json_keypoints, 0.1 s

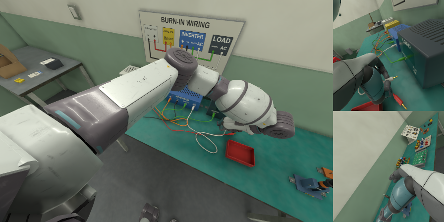R 361 -540 302, 87 45 -19, 43 -89 -13, 119, tips 21 -14 152, 30 130 154, 6 130 155. L 640 -134 45, 19 1 -98, 8 -100 0, 0, tips 24 -46 133, 27 -71 136, 9 -55 79. Base. Head 26 51. Camera 191 33 623, 57 28 -77, 44 -90 0
{"right": {"points": [256.1, -593.8, 325.0, 331.3, -478.2, 310.9, 390.9, -602.5, 293.4], "thumb": [21.3, -13.6, 151.9], "index": [29.9, 129.6, 153.6], "middle": [5.7, 130.2, 154.5]}, "left": {"points": [617.0, -135.8, 163.1, 640.8, -144.1, 45.4, 639.1, -124.2, 45.3], "thumb": [24.2, -45.7, 132.6], "index": [27.0, -71.0, 135.8], "middle": [8.8, -55.1, 78.8]}, "base": [0.0, 0.0, 0.000], "head": [0.453, 0.886]}

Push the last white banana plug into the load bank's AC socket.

{"right": {"points": [256.3, -593.6, 324.8, 331.5, -477.9, 310.7, 391.1, -602.3, 293.2], "thumb": [21.2, -13.5, 151.9]}, "left": {"points": [625.4, -135.0, 160.2, 648.8, -143.6, 42.4, 647.2, -123.7, 42.3], "thumb": [26.7, -65.8, 121.4], "index": [31.1, -50.8, 123.1], "middle": [8.8, -55.1, 78.7]}}
